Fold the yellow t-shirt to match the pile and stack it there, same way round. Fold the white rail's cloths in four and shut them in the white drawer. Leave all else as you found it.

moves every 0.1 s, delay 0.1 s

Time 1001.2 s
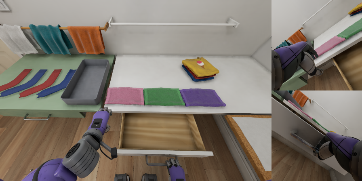C552 R542662252500587550501450587000t516546622i521554626m504549623r487552621e600585211 L467619295500594534500534406047t516485625i521422625m504423625r487422622e408590208 E500552

R500498492
R500499493
R500499494
hold
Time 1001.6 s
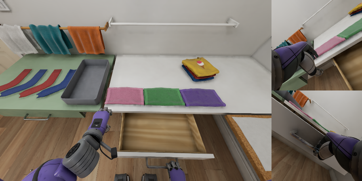C552 R542662249500587550501450587000t516546622i521554626m504549623r487552621e600585210 L467619295500594534500534406047t516485625i521422625m504423625r487422622e408590208 E500552

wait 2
Rt502519491i499486494m500496498r501497499
R500498498t500503499i500497499m500499500r500499500
Rt500499500i500501500m500501500r500501500
Rt500499500i499501500m500502500r500501500
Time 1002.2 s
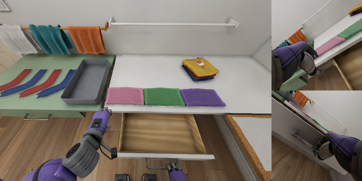C552 R542662249500587550501450587000t516544623i522555626m504550623r487553622e600585210 L467619295500594534500534406047t516485625i521422625m504423625r487422622e408590208 E500552

Rt500499500i499502500m500502500r500502499
Rt500498500i500502500m500502500r500502499
Rt500491500i500508499m500509500r500504499
Rt499484501i500512500m500515501r500511500
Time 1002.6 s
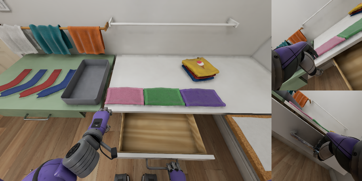C552 R542662249500587550501450587006t516538623i521561625m504557623r487558621e600585210 L467619295500594534500534406047t516485625i521422625m504423625r487422622e408590208 E500552

Rt499483501i500513500m500519501r500518500
Rm500511501r501513500
Rr501506500
Rm500501501
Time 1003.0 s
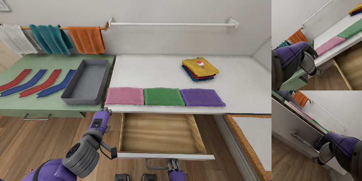C552 R542662248500587550501450587032t515524624i521571626m504571624r488573621e600585210 L467619295500594534500534406047t516485625i521422625m504423625r487422622e408590208 E500552

Rr500499500
hold
Rt500499501m500501501
hold
R500500500
Rm500502500
R500499500
hold
R500499499
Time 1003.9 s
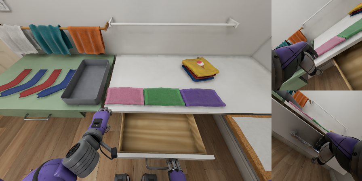C552 R542661248500587550501450587034t515522625i521571626m504571625r488572621e600584210 L467619295500594534500534406047t516485625i521422625m504423625r487422622e408590208 E500552

hold
hold
Rm500499500
hold
R500499499
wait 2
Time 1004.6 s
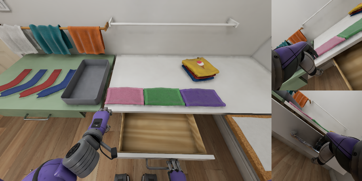C552 R542661248500587550501450587034t515522625i521571626m504571625r488572621e600584210 L467619295500594534500534406047t516485625i521422625m504423625r487422622e408590208 E500552

hold
R501495500500499499500 L499499502500502500500
R501489499499497499500 L498498505499504500500
R502486499498497500500 L497498507498505501500
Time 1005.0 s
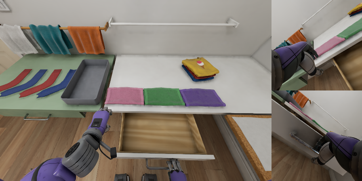C552 R542659248500587549499451587034t515522625i521571626m504571625r488572621e602583210 L467619296501594534497534406047t516485625i521422625m504423625r487422622e407590209 E500552

R502485499497497500500 L497498507498505501500
R503486499497496499500 L497498507499505500500
R503486500497495499500 L497498507499506500500
R504487501497495500500 L497498508498506500500
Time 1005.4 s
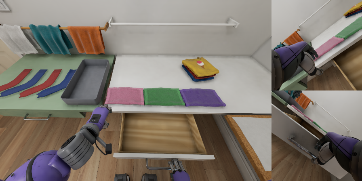C552 R544652247497590544492456589034t515522625i521571626m504571625r488572621e608577211 L465618300503595531488531406047t516485625i521422625m504423625r487422622e402587214 E500552

R506488501497494500500 L497498509498506501500
R507488501497493499500 L497498509498507501500
R508487501496492499500 L497498509498507500500
R509487501495492499500 L497498510498507500500
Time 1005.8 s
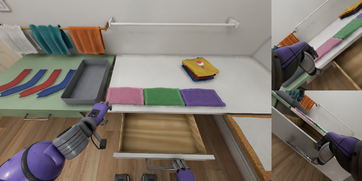C552 R547647247494592539482461590034t515522625i521571626m504571625r488572621e614569214 L464617303505596528479528406047t516485625i521422625m504423625r487422622e397583221 E500552

R510487501495492499500 L497498511498508501500
R510487503496491499500 L497498511498508501500
R509488504496491499500 L498498511498508501500
R507488504495491499500 L498498512497509501500
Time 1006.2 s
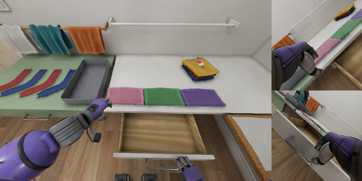C552 R551641248491595531470467590034t515522625i521571626m504571625r488572621e620558219 L463616308507597524467525409047t516485625i521422625m504423625r487422622e392578228 E500552

R504488505495491499500 L498498512497509500500
R502487507496490499500 L498498512498509500500
R500487509497489499500 L498499512498509501500
R497487512497489498500 L499499513497509501500
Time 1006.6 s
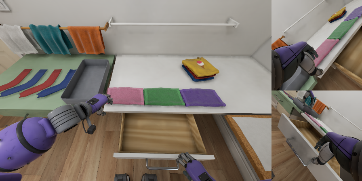C552 R551637250489596525458473586034t515522625i521571626m504571625r488572621e624548222 L463615312508598520456522413047t516485625i521422625m504423625r487422622e389573235 E500552

R496487515497489498500 L500499513497510501500
R494487518497489498500 L501499513497510500500
R493487521497488498500 L501499513498510500500
R491487523497488498500 L501499514498510501500
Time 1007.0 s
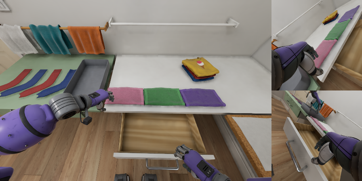C552 R549631257489598519443478579034t515522625i521571626m504571625r488572621e626540225 L463615318510598515444518419047t516485625i521422625m504423625r487422622e388569242 E500552

R490488524497488498500 L502500514498510502500
R489489524497488498500 L503500514499510502500
R489490524497488498500 L503500514499510502500
R488491524497488498500 L503501514499511502500
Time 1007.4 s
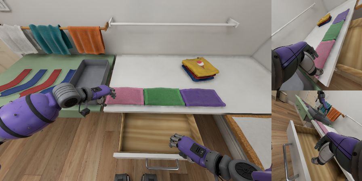C552 R544627267489599513429483568034t515522625i521571626m504571625r488572621e626539228 L464615324509599511432514428047t516485625i521422625m504423625r487422622e389568250 E500552

R487493523497489498500 L503501514499511502500
R487494522498490498500 L503501514499510502500
R487495521498490498500 L504501514498510502500
R485496521498491498500e494513523 L504501514498510502500
